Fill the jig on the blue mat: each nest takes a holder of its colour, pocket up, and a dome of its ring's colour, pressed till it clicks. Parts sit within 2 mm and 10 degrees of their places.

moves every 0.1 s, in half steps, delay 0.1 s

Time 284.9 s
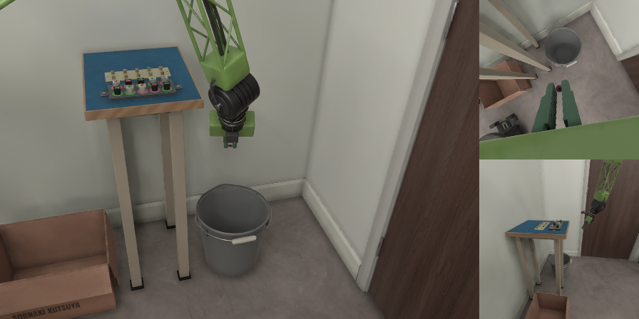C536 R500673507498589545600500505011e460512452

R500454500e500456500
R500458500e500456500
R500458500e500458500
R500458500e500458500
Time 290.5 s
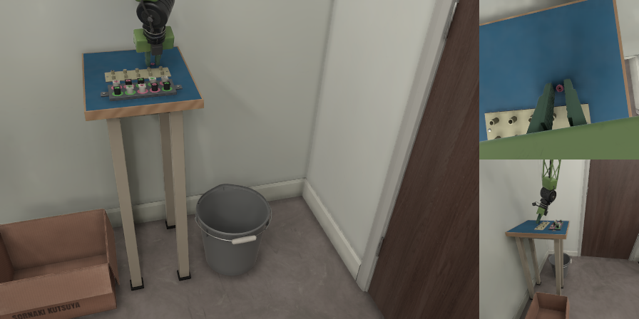C536 R435652587482589542592500539019e414497511

hold
R500496500
R500488500498502501500
R501486498493506504500
R501488498487510509500
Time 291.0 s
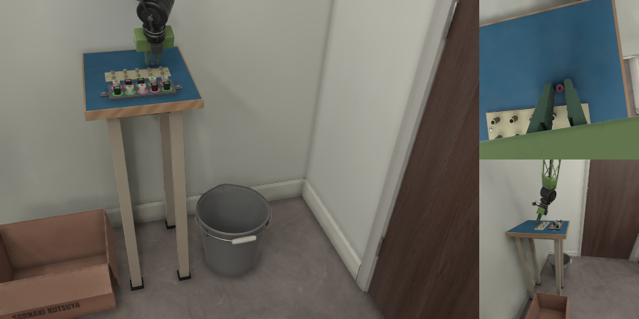C536 R435651587482589542593501538019e414496511

R501492498483514509500
R499494496479516508500
R501494496477518506500
R502496494477520501500
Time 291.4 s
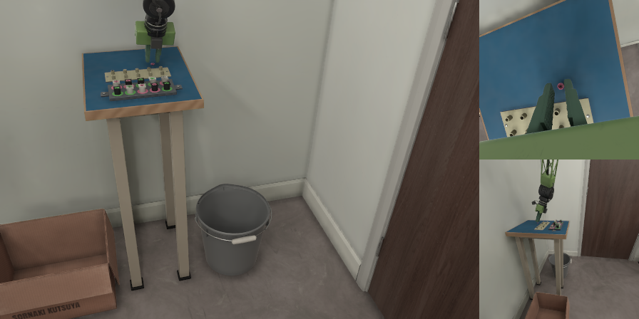C536 R435649586480593532595511528019e413495511

R502498494474520496500
R502498494473520494500
R504500495474522490500
R504502495477524487500
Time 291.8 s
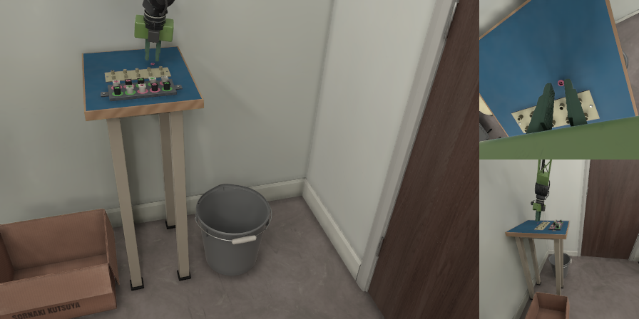C536 R435649585485597517598513511019e409496514

R503502497479522486500
R503502497483518487500
R502502499489512488500
R500500500494508492500
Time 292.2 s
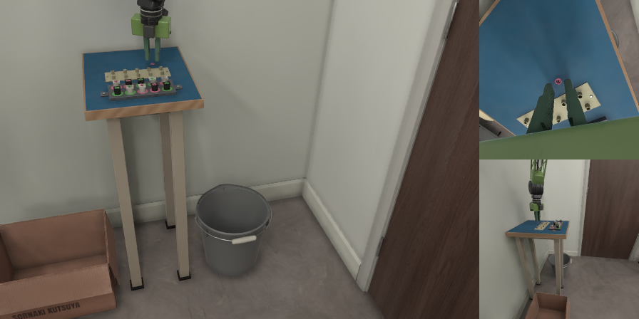C536 R436649584496600503600504494019e404497517

hold
R501500498498500499500
hold
hold
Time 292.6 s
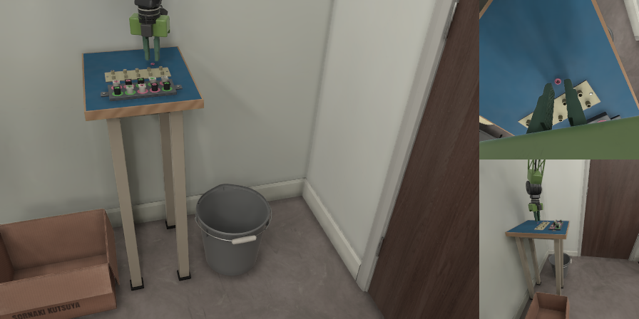C536 R436649584500600500600500491019e402497518

hold
R500506500
R499512502
R499514502
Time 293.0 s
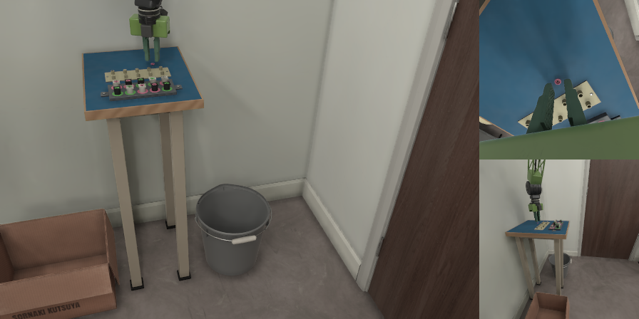C536 R436650584500600500600500491019e402498518

R500512500
R500512500
R500510500
R500506500
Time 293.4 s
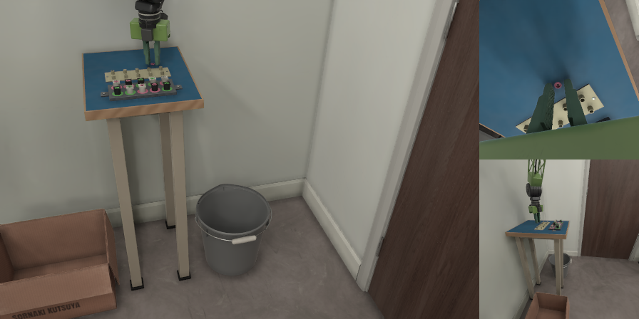C536 R436653584500600500600500491019e402500519

R500504500
R500502500500500500490
hold
hold
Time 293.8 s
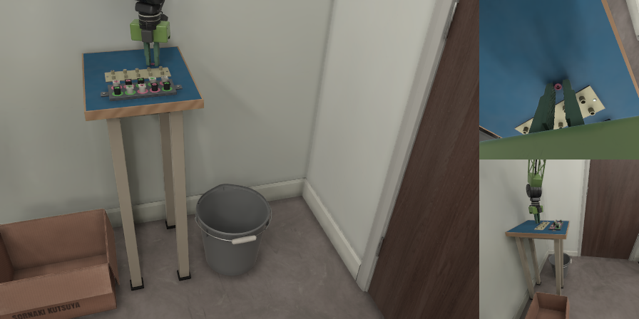C536 R436653584500600500600500491012e402501519

hold
R500496500
R500486500
R502472492500508500500
R507462483500518500500
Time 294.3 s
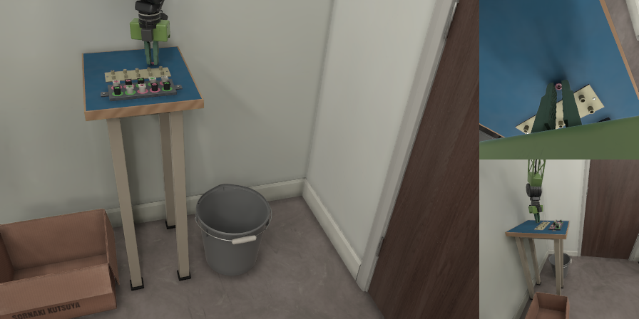C536 R436652584500600500600500491011e402500519

R515456465500526500500
R524460440500532500500
R534466420500536500500
R540478407500536500500
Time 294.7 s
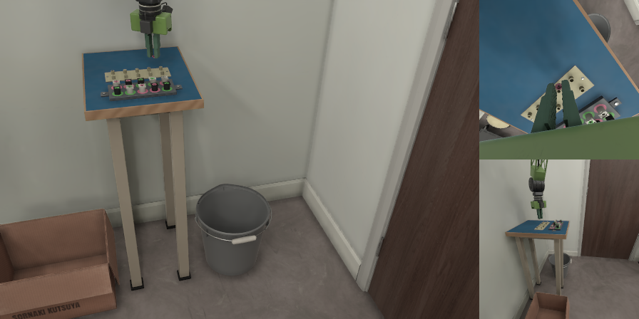C536 R438645579500600500597500476011e404490514

R540492408500536500500
R537500409498538499500
R530508426498534499500
R522512448500530500500
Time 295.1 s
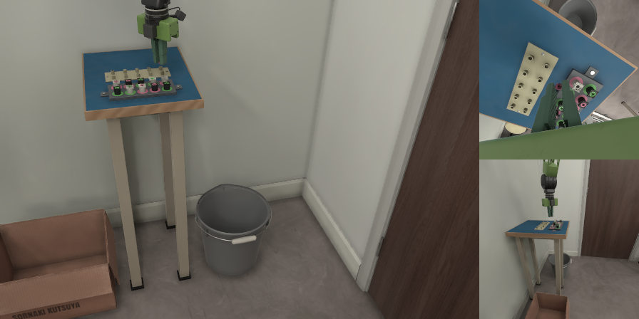C536 R448641556500600500585500447011e413480504

R513514470500522500500
R506510485498514499500
R501510496498508501500
hold
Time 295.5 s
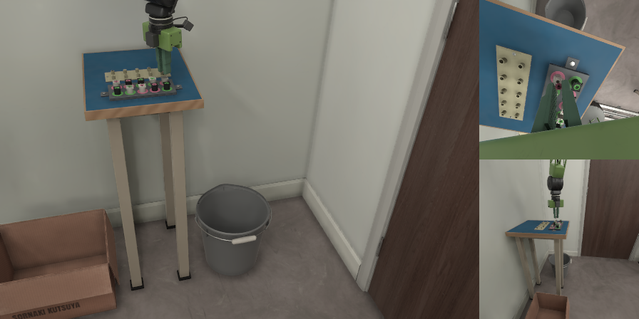C536 R451643548500600500574500433011e417480501

R500504500500500500500
R500504500
hold
R500502500
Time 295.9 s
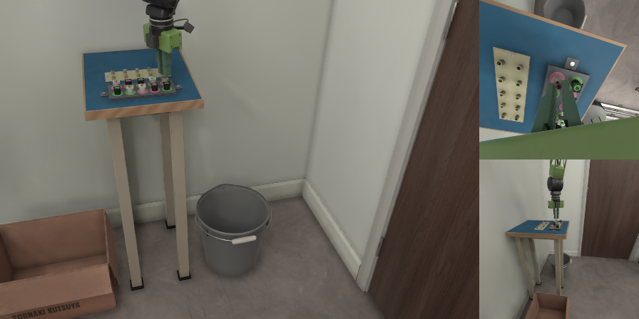C536 R451644549500600500573500432011e417481501

hold
hold
R498506499
R499510498
R500512500
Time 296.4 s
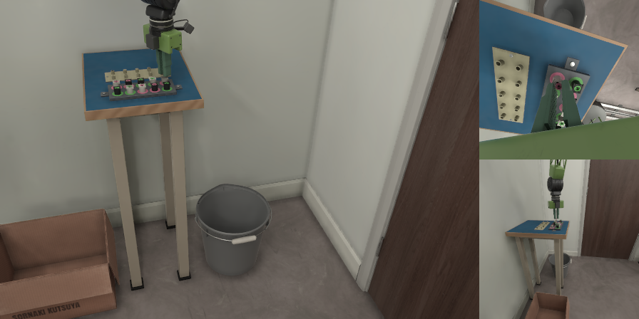C536 R451645548500600500573500432011e417482502

R500510500
R500506500
R500504500
hold
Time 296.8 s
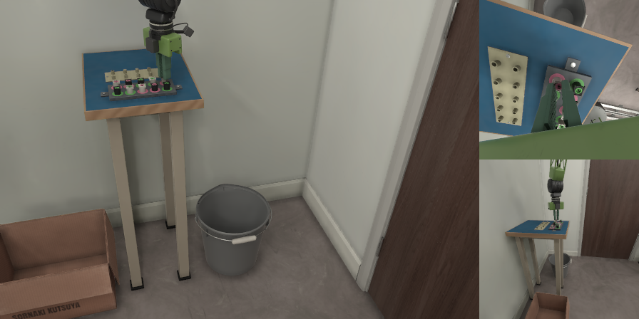C536 R451647548500600500573500432012e418483502

hold
hold
R497502503
R496502505
R496502505
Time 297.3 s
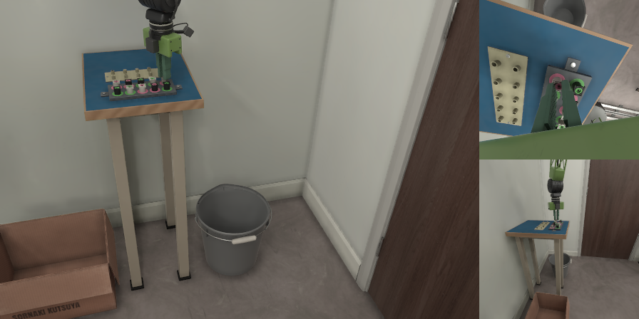C536 R451647548500600500573500432011e418483502

hold
hold
hold
hold
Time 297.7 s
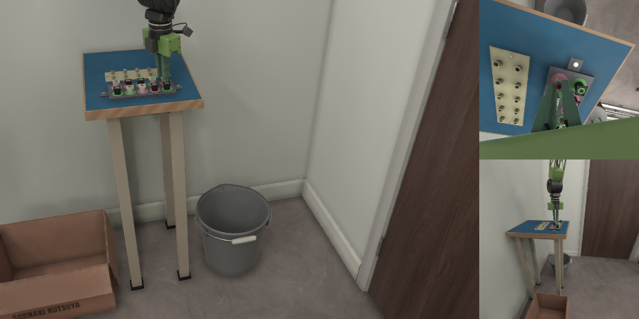C536 R450647549500600500573500432011e417483503

hold
R500502500500500500506
hold
hold
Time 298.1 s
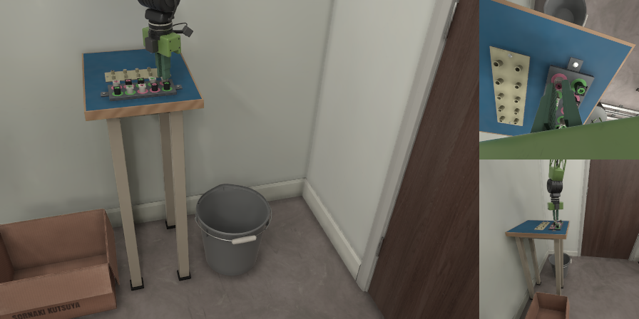C536 R450647549500600500573500432015e417483503

hold
R500500500
R500492500
R500488500
R500486500
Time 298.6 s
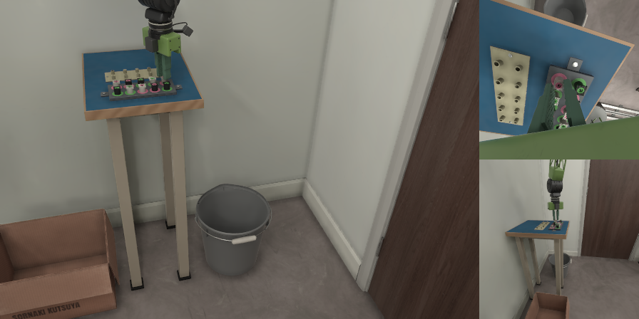C536 R450646549500600500573500432018e417483502

R500494500500500500482
R500502500
R500506500
R500506500
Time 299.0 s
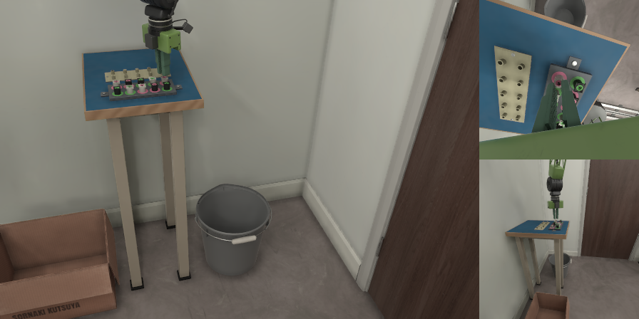C536 R450645549500600500573500432004e417482502

R500506500
R500506500
R500506500
R500506500
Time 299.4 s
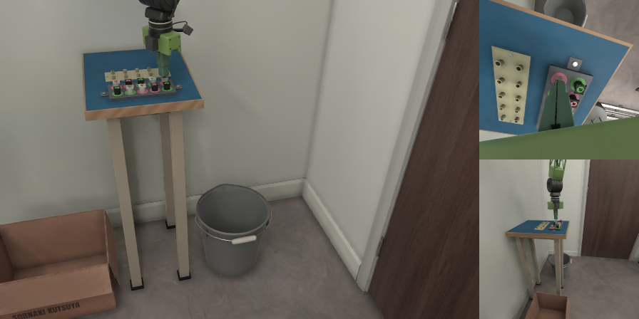C536 R450646549500600500573500432000e417483502

R500506500
R500504500
R500502500
hold
